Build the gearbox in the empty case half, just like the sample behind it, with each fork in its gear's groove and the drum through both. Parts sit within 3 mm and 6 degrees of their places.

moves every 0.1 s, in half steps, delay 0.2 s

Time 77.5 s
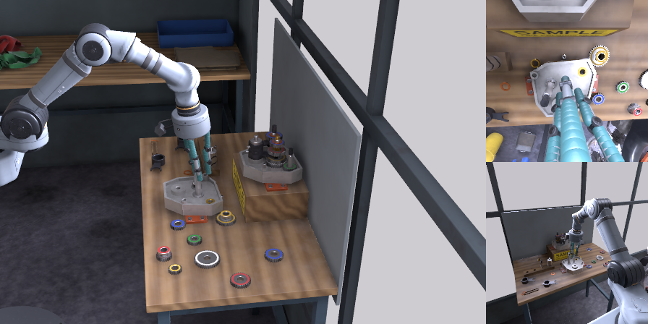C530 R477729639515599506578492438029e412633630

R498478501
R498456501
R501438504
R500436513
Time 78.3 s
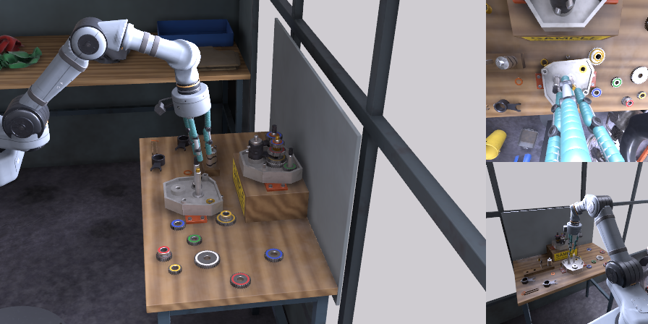C530 R477714647515599505578492438028e409630635

R503514602498500504500
R503512602
R506512603
R505512604500500500500
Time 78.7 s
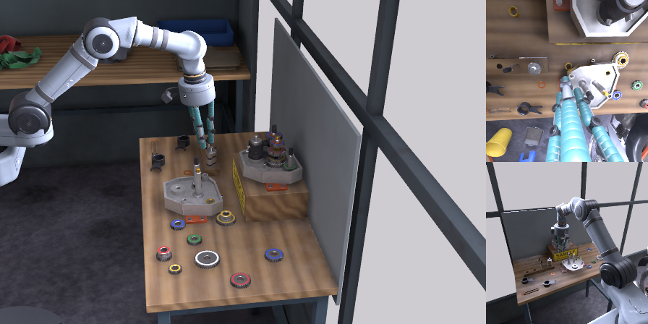C530 R478717672512599504578494438026e414636650

R505512601500500503500
R505514598
R506518587
R505520570500500500500
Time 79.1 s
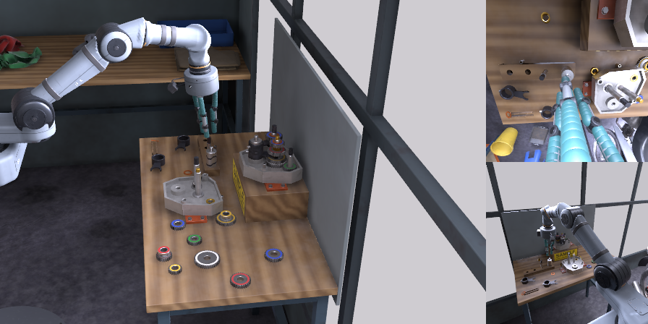C530 R479720694510599504578495438026e418645665

R502522543
R503524519
R501516504
R500508500
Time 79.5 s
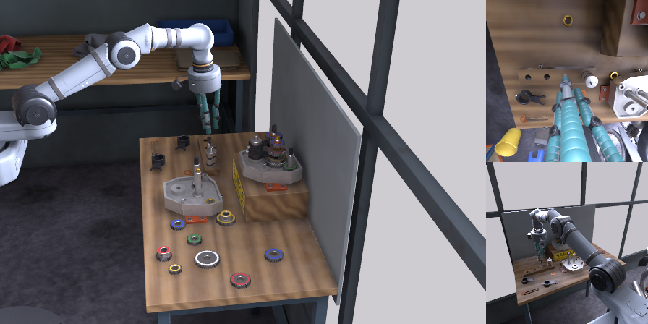C530 R480725702509599504578495438026e420653673

R501504502
hold
R500500500
hold
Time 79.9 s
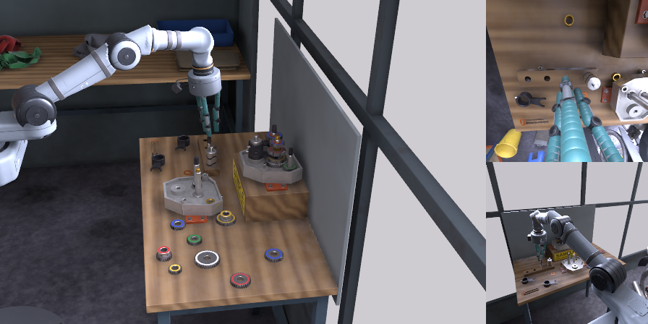C530 R480726703510599504578495438026e420653673

hold
hold
R501514502
R503528500
R503532500
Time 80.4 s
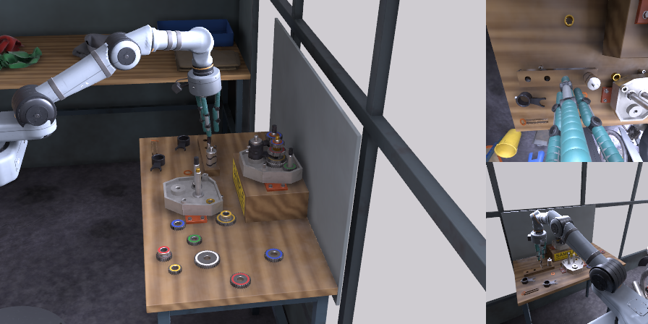C530 R480726702510599504578495438026e420653673

R503528500
R503522500
R503514500
hold
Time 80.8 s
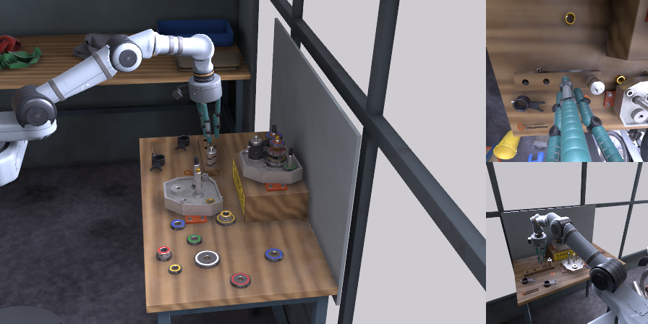C530 R480733703510599504578495438026e421655673

hold
hold
R500500500500500500483
hold
hold
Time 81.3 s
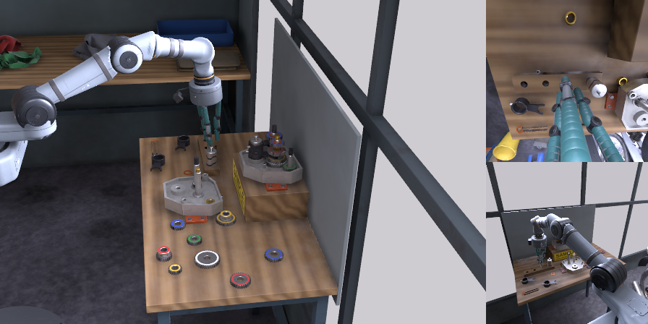C530 R481734703510599504578495438026e421655673

hold
hold
hold
hold
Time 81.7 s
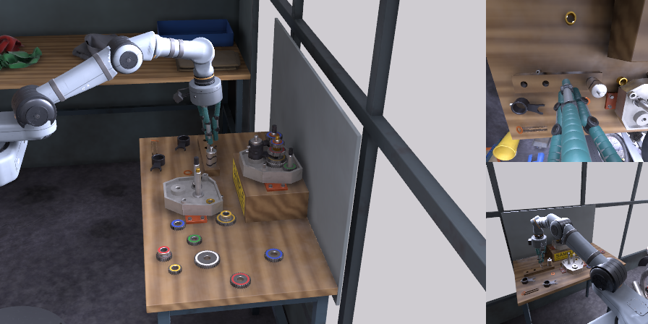C530 R481734703510599504578495438015e421655673

hold
R500488500
R500466500
R496438498
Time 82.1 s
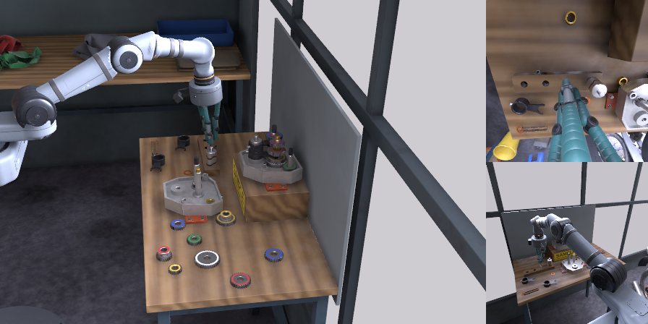C530 R481732703510599504578495438015e421655673

R489414496
R475406487
R460412469
R460430444
